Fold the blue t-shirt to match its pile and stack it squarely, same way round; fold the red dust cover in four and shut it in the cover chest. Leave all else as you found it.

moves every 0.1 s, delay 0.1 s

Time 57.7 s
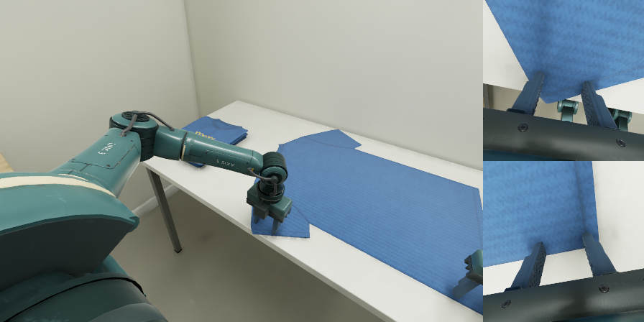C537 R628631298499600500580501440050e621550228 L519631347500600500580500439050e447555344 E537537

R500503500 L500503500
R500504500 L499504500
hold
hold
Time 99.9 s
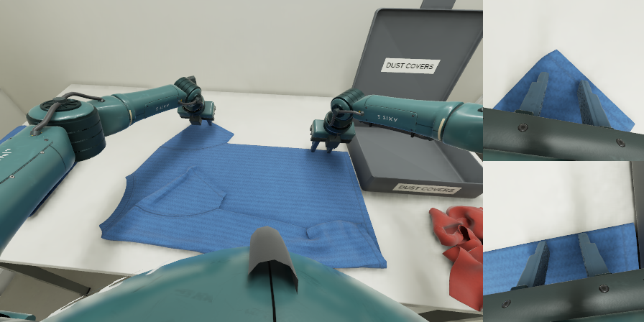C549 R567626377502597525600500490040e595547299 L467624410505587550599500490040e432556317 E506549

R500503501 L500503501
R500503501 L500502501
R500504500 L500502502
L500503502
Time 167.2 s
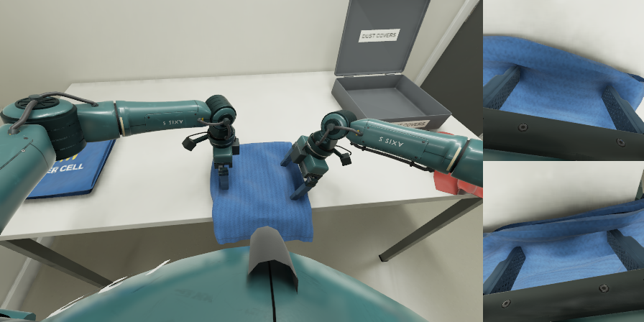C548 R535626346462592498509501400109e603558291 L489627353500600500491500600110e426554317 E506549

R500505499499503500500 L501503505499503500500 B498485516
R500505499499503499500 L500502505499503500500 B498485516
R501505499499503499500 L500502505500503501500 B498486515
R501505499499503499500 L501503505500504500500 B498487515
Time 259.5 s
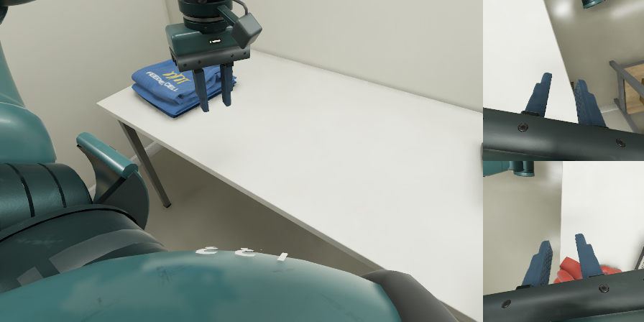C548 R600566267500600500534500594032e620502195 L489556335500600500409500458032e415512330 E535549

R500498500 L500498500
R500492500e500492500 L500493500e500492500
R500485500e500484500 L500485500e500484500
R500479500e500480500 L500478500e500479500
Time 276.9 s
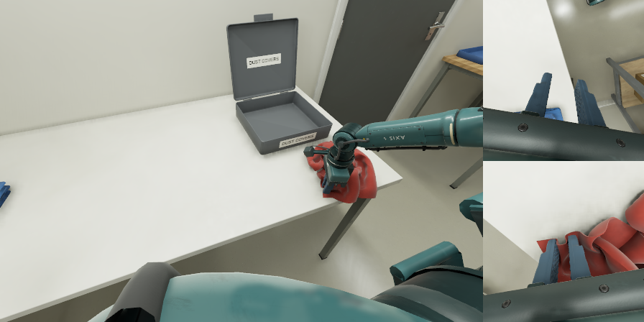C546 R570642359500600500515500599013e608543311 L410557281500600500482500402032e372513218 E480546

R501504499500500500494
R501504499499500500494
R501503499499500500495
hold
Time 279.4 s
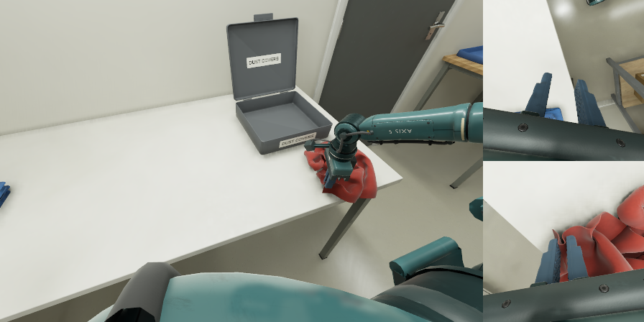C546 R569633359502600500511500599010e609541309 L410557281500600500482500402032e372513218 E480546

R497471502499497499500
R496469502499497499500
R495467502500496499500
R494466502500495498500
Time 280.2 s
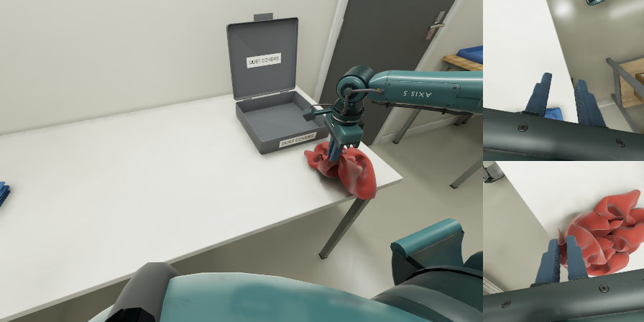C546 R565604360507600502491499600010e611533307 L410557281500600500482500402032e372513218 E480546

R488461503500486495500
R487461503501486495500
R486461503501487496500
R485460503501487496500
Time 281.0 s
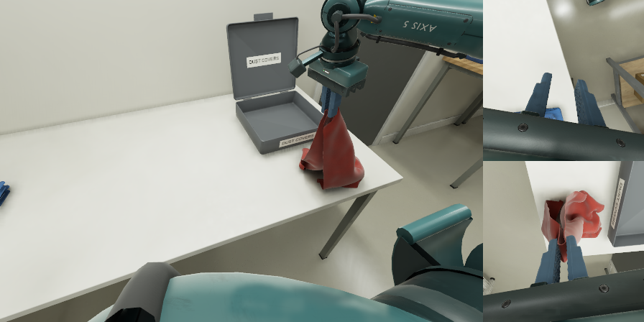C546 R552569363519598511451500587010e604522313 L410557281500600500482500402032e372513218 E480546

R481463501504484496500e487479504
R479462501505484496500
R476463501505484496500
R475462501504484496500
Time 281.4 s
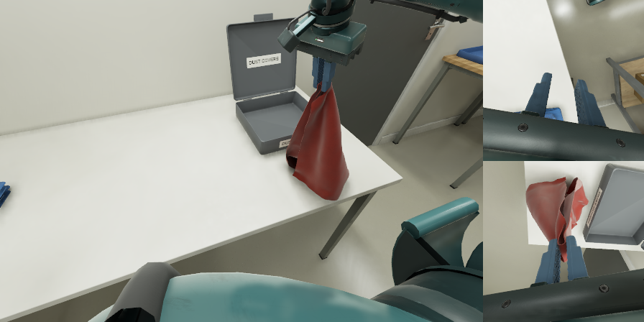C546 R543553363521595522431498572010e598514315 L410557281500600500482500402032e372513218 E480546

R474463501504483496500
R473465500505483496500
R473467499505484496500e482475497
R473468499505484496500e482473495
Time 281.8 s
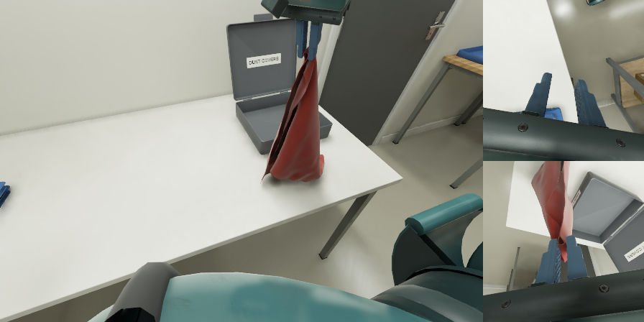C546 R532537363519592534414499552010e589506317 L410557281500600500482500402032e372513218 E480546

R473470500505484497500e483480497
R472473500505484498500e484486498
R472475499505485499500
R472475499505485500500
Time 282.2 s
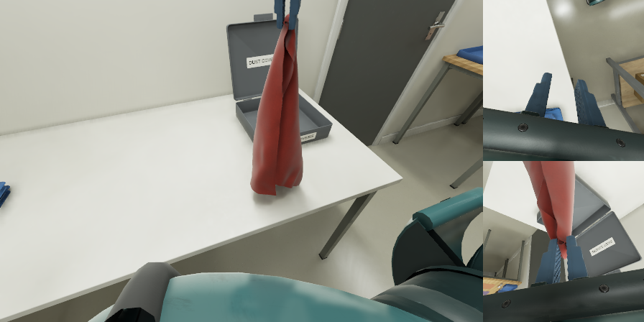C546 R520524363514588545404500529010e581496315 L410557281500600500482500402032e372513218 E480546

R472476499506485500500
R471477498506485500500
R469478498506486500500
R470479498505486500500
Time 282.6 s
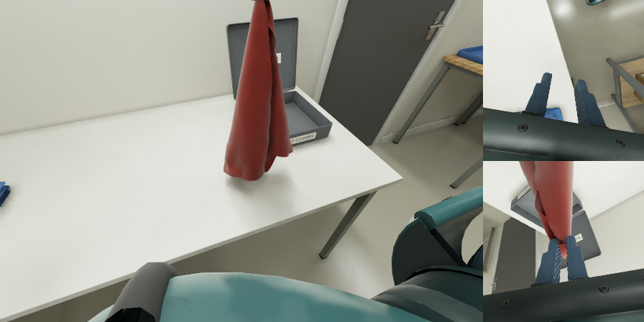C546 R507513362503584554400499507010e575492315 L410557281500600500482500402032e372513218 E480546

R471482498505486500500
R474485498505488500500
R476487498504489501500
R479489499503491501500
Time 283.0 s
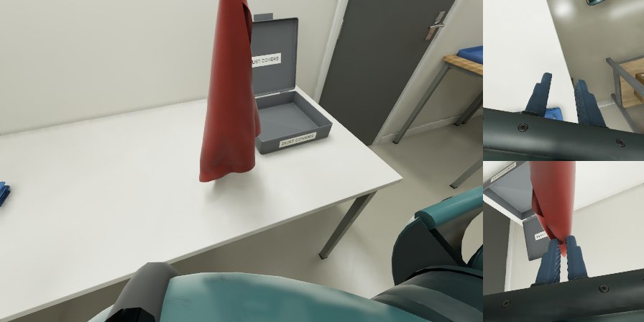C546 R495505361492580560401500488010e568489315 L410557281500600500482500402032e372513218 E480546

R483491499503492500500
R486494499503493500500
R489496499502495500500
R493497499501497500500
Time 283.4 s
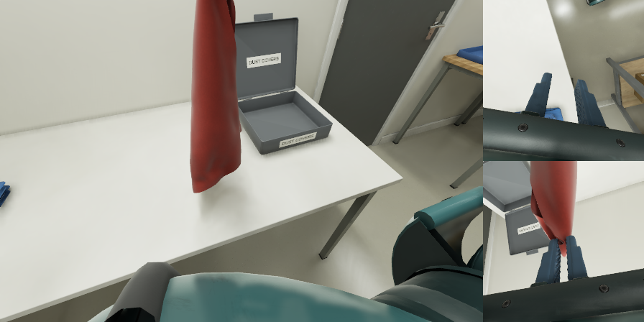C546 R488502360485577562403500476010e564488315 L410557281500600500482500402032e372513218 E480546

R496498500
R499499500
hold
hold
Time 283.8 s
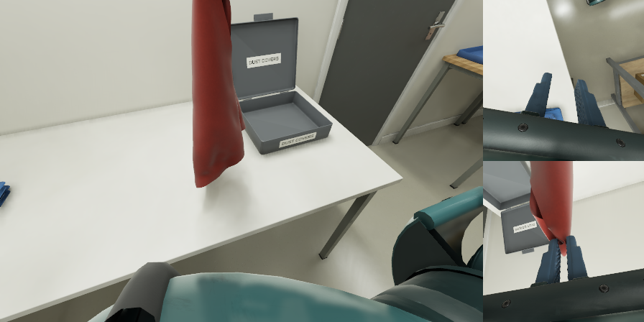C546 R486501360484577562403501474010e563488315 L410557281500600500482500402032e372513218 E480546

hold
hold
hold
E503497
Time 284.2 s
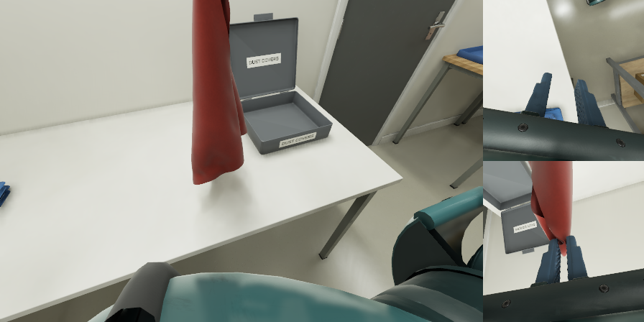C546 R486501360484577562403501474010e563488315 L410557281500600500482500402032e372513218 E480546

E515481
E530461
E536452
E528463
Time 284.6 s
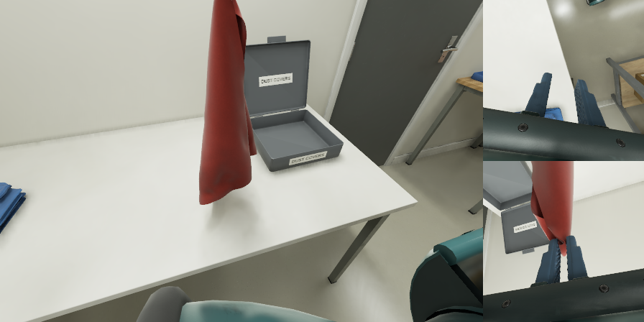C540 R496503360489577563402501482010e569490309 L414559287500600500475500403032e371515227 E484540

hold
hold
hold
hold
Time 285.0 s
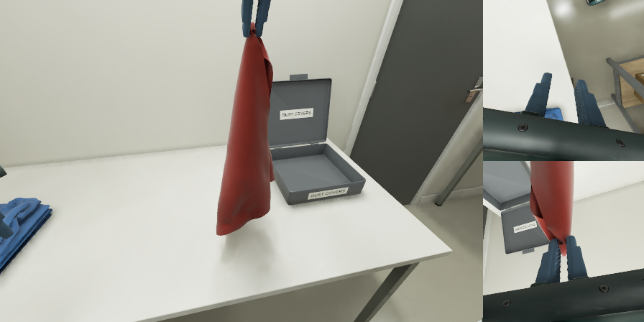C534 R506505359494577563401501489010e575492302 L419561292500600500468500405032e371517235 E488535

hold
hold
hold
hold
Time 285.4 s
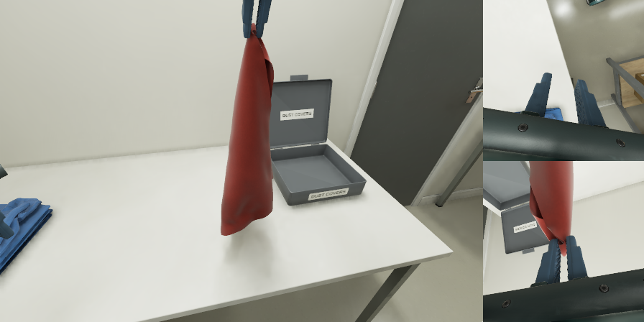C534 R506505359494577563401501489010e575492302 L419561292500600500467500405032e371517236 E489534

hold
hold
hold
hold
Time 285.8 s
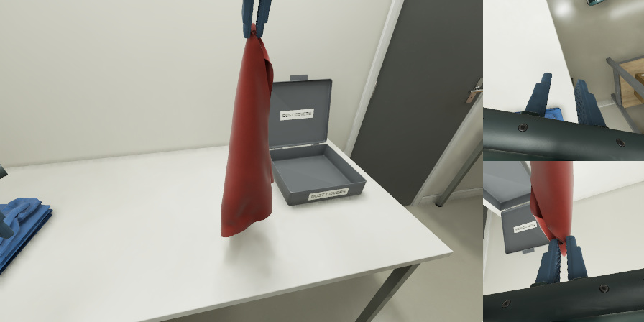C534 R506505359494577563401501489010e575492302 L419561292500600500467500405032e371517236 E489534

hold
hold
hold
hold
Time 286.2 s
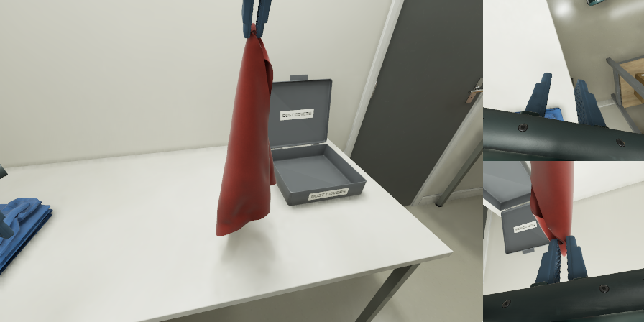C534 R506505359494577563401501489010e575492302 L419561292500600500467500405032e371517236 E489534

hold
hold
hold
hold
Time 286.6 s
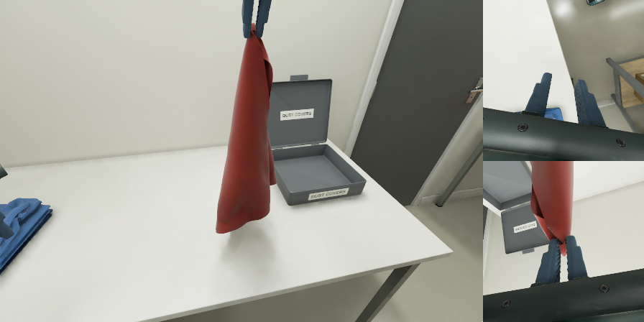C534 R506505359494577563401501489010e575492302 L419561292500600500467500405032e371517236 E489534

hold
hold
hold
hold
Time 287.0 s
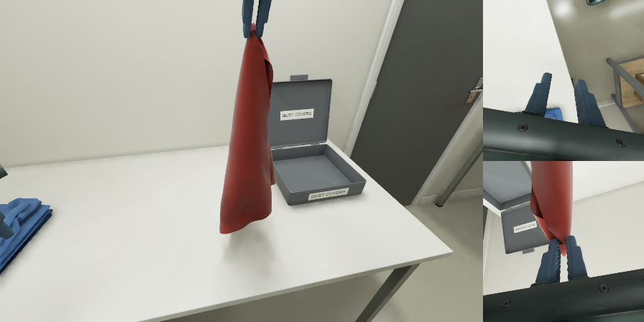C534 R506505359494577563401501489010e575492302 L419561292500600500467500405032e371517236 E489534

hold
hold
hold
hold
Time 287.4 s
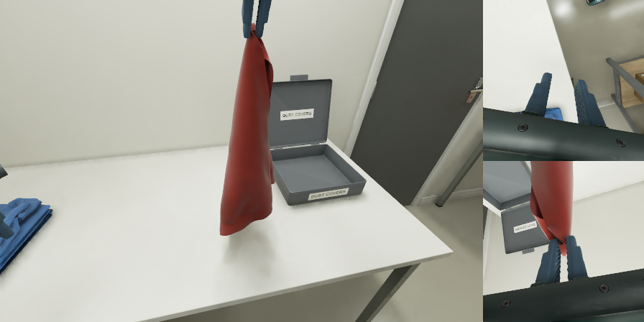C534 R506505359494577563401501489010e575492302 L419561292500600500467500405032e371517236 E489534

hold
hold
hold
hold
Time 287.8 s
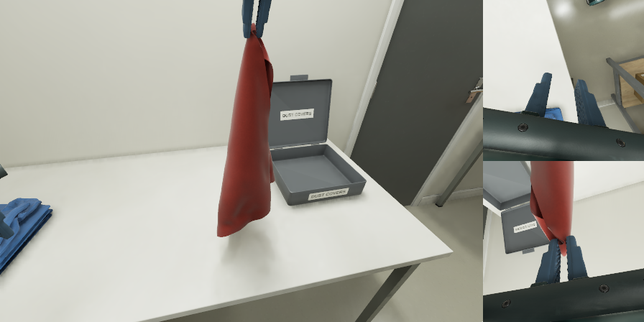C534 R506505359494577563401501489010e575492302 L419561292500600500467500405032e371517236 E489534

hold
hold
hold
hold
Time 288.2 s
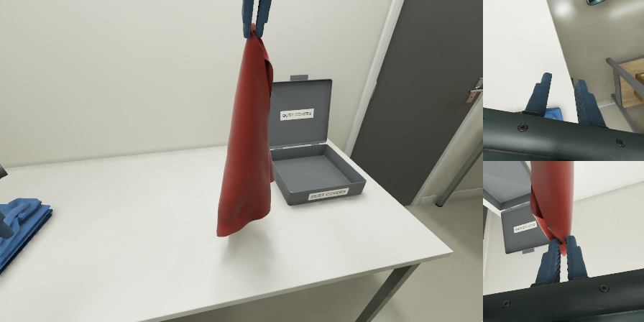C534 R506505359494577563401501489010e575492302 L419561292500600500467500405032e371517236 E489534

hold
hold
hold
hold
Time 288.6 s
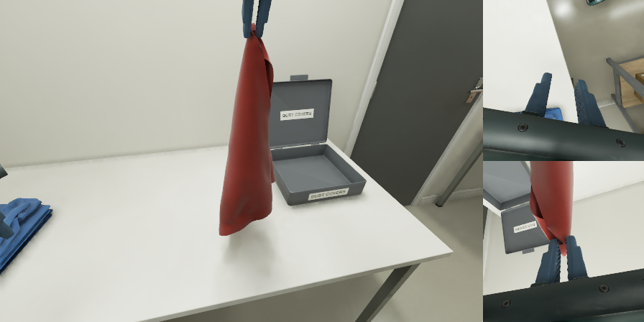C534 R506505359494577563401501489010e575492302 L419561292500600500467500405032e371517236 E489534

hold
hold
hold
hold
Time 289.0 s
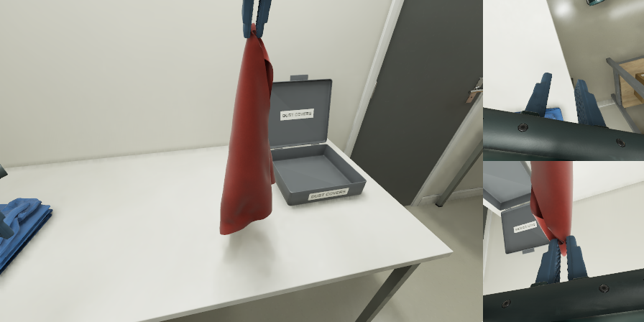C534 R506505359494577563401501489010e575492302 L419561292500600500467500405032e371517236 E489534

hold
hold
hold
hold
hold
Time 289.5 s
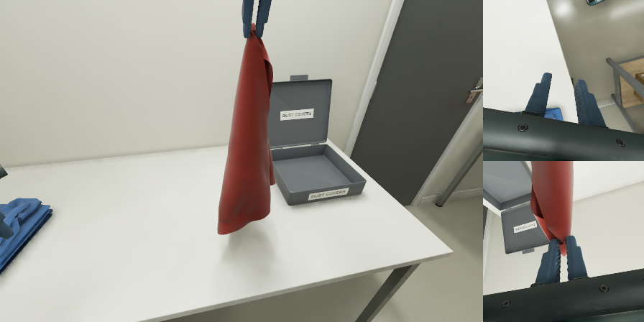C534 R506505359494577563401501489010e575492302 L419561292500600500467500405032e371517236 E489534

hold
hold
R499500499500501501500
R499499499500503502500
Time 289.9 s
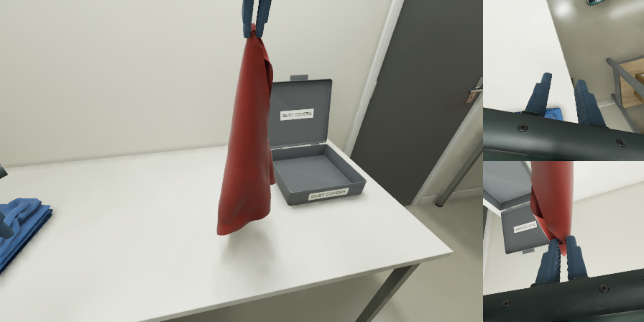C534 R506505359494577563401500490010e575492302 L419561292500600500467500405032e371517236 E489534

R498499498500504503500
R498499498499506504500
R498499497498508505500
R497499496498509506500
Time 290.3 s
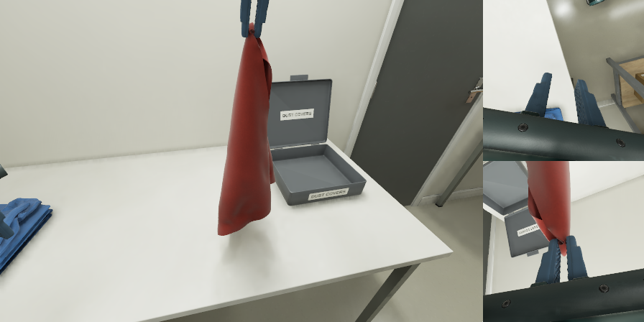C534 R505505358494577563400495497010e574492302 L419561292500600500467500405032e371517236 E489534

R496499495498511507500e495494497
R496499495498512508500
R495499495498513508500
R496499495497513508500
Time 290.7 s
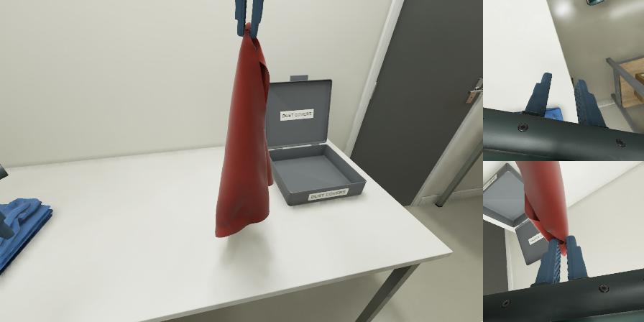C534 R503505356497579561403483517010e571490301 L419561292500600500467500405032e371517236 E489534

R496499495497513508500
R496499495498512508500
R495499495498513508500
R495499494497513509500
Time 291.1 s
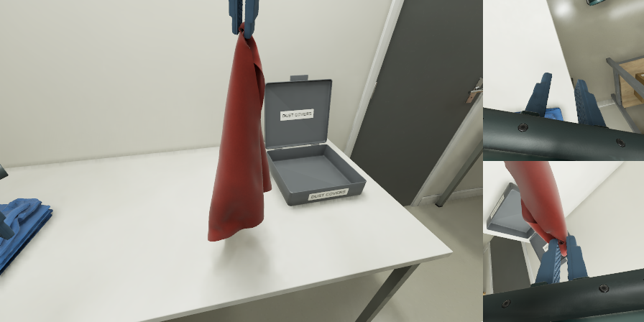C534 R501504354498581559410473534010e569489301 L419561292500600500467500405032e371517236 E489534

R495500494497513509500
R496499495498513508500
R496499495498513508500
R495500495497512508500
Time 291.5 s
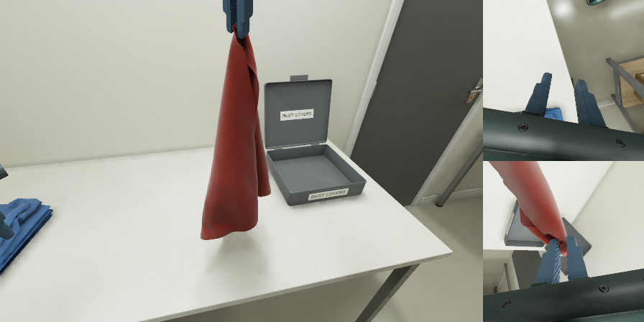C534 R499504351499583556423464552010e566488301 L419561292500600500467500405032e371517236 E489534

R495500495498512508500
R496500495499512508500
R496500494499512508500
R495500494499511508500
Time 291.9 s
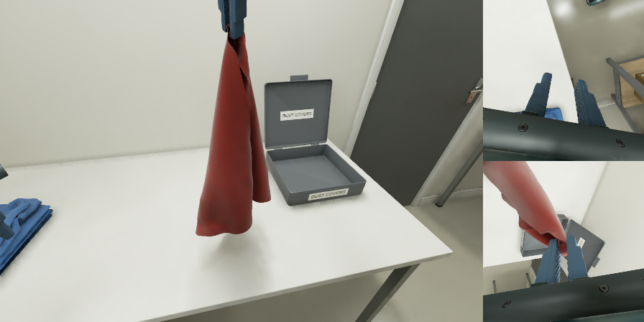C534 R497504349498584554439457566010e565487300 L419561292500600500467500405032e371517236 E489534

R495500495500511508500
R495500495500511508500
R496500494500511508500
R496500494500511508500
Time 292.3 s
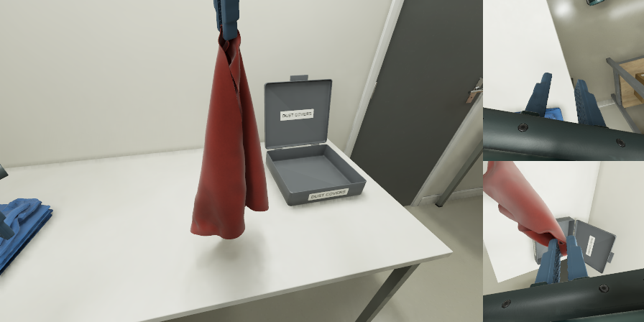C534 R495504347497584553457451576010e564486300 L419561292500600500467500405032e371517236 E489534

R495499495500511508500
R495499495500511508500e499495495
R495500495500511508500
R495500495500511508500
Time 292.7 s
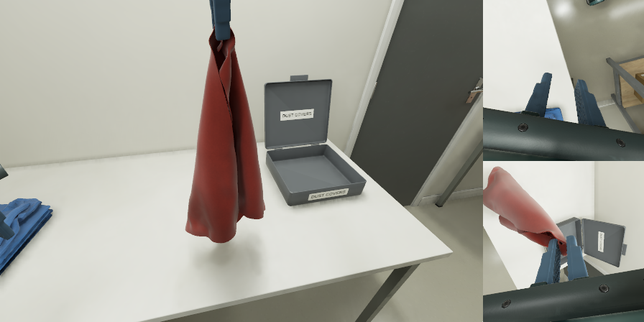C534 R493504344496584554477447581010e563485298 L419562292500600500467500405032e371517235 E489534

R495500495500511508500
R496500495500511508500
R496500495500510507500
R496500495500509506500
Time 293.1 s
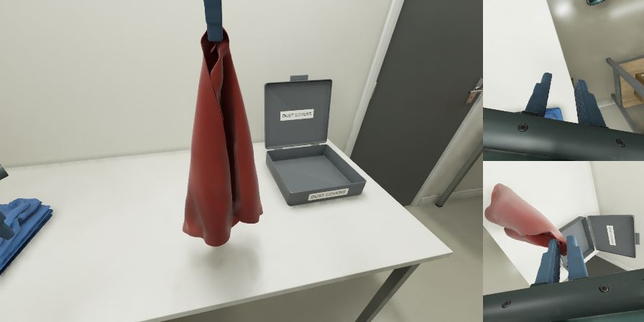C534 R491504342495584555498445584010e563484297 L419562292500600500467500405032e371517236 E489534

R497500496500507505500
R497500497500505505500
R498499498500504504500
R499499499500503502500
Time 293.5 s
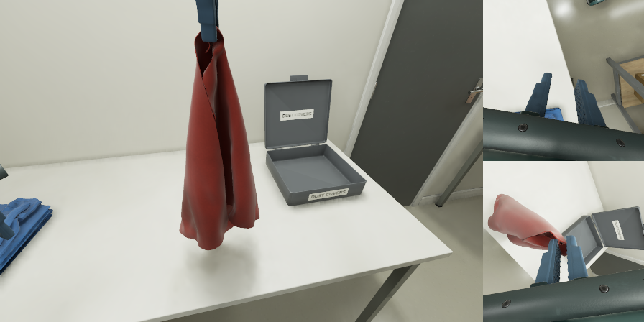C534 R490504341494583555510446583010e563483297 L419562292500600500467500405032e371517236 E489534

hold
hold
hold
hold
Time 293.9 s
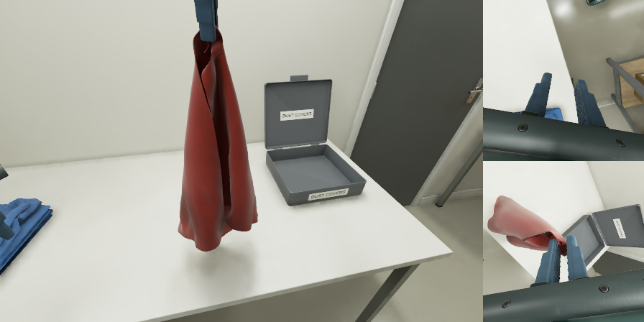C534 R490504340494583555512446583010e562483296 L419562292500600500467500405032e371517236 E489534

hold
hold
hold
hold
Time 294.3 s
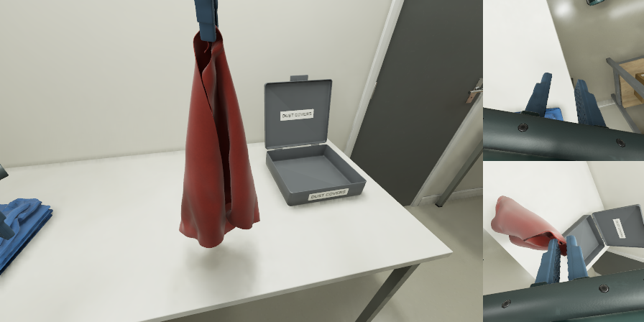C534 R490504340494583555512446583010e562483296 L419562292500600500467500405032e371517236 E489534

hold
hold
hold
hold
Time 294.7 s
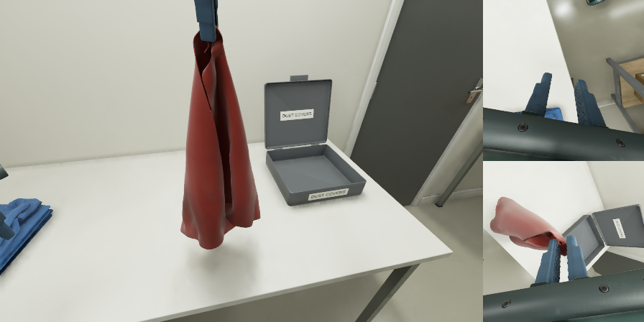C534 R490504340494583555512446583010e562483296 L419562292500600500467500405032e371517236 E489534

hold
hold
hold
hold
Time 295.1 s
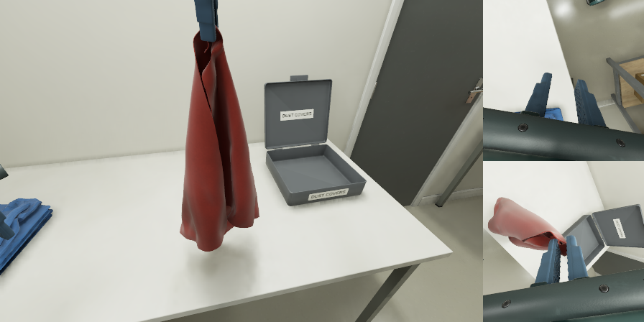C534 R490504340494583555512446583010e562483296 L419562292500600500467500405032e371517236 E489534

hold
hold
hold
hold
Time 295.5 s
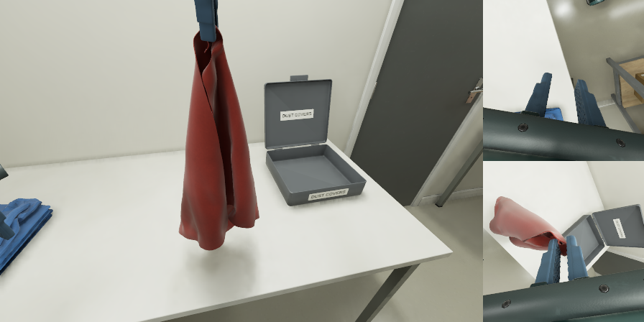C534 R490504340494583555512446583010e562483296 L419562292500600500467500405032e371517236 E489534

hold
hold
hold
hold
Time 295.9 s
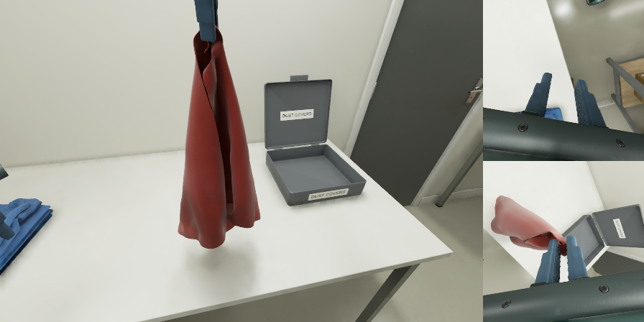C534 R490504340494583555512446583010e562483296 L419562292500600500467500405032e371517236 E489534

hold
hold
hold
hold
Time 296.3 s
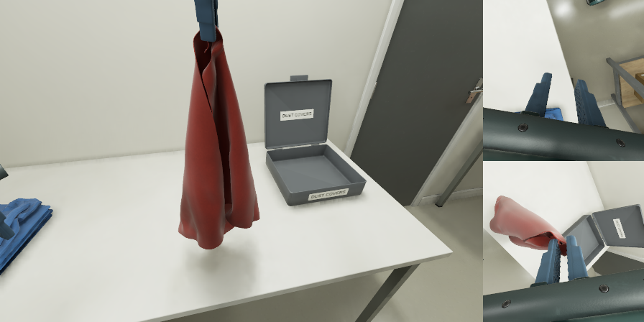C534 R490504340494583555512446583010e562483296 L419562292500600500467500405032e371517236 E489534

hold
hold
hold
hold
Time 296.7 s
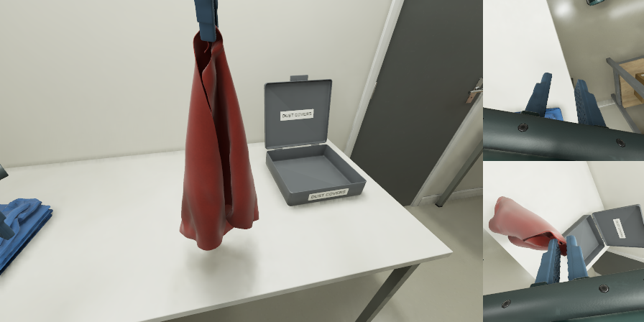C534 R490504340494583555512446583010e562483296 L419562292500600500467500405032e371517236 E489534

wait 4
R500497500 L500497500
R500490500e500490499 L500490500e500491500
R500481500e500481499 L500481500e500482500
R500475499e499477499 L500476500e500477500
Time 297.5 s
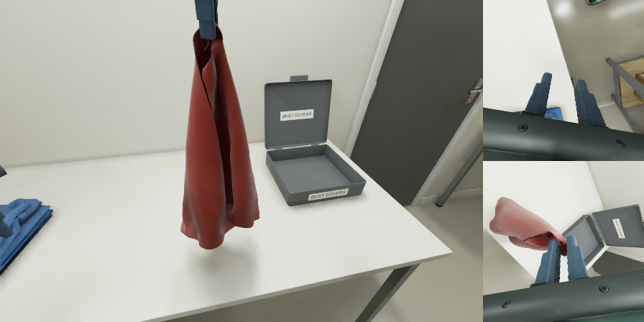C534 R490503340494583555512446583010e562483296 L419561292500600500467500405032e371517235 E489534

R500475499e499478499 L500475500e501477500
R500478500e500479499 L500478500e500479500
R500483500e501480501 L500483500e499481500
R500491500e502486502 L500491500e499486500
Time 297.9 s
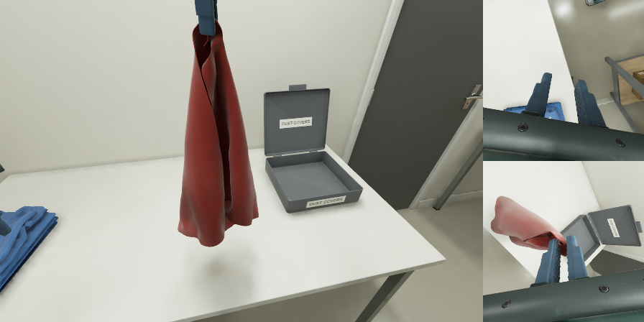C534 R490502340494583555512446583010e562483296 L419560292500600500467500405032e371517236 E489534

hold
hold
hold
hold
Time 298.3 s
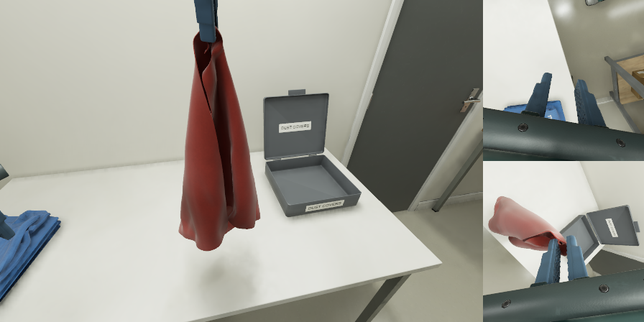C534 R490504340494583555512446583010e562483296 L419562292500600500467500405032e371517236 E489534

hold
hold
hold
hold
